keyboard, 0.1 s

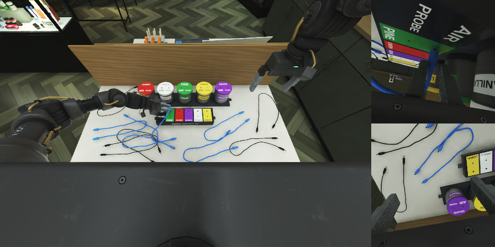R 301 337 318, 0 100 0, -100 0 0, 110. L -103 631 431, 78 59 20, -25 1 97, 19. Base. Head 0 63. Camera 709, 0 89 46, 100 0 0

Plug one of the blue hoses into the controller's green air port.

L> d1 r3
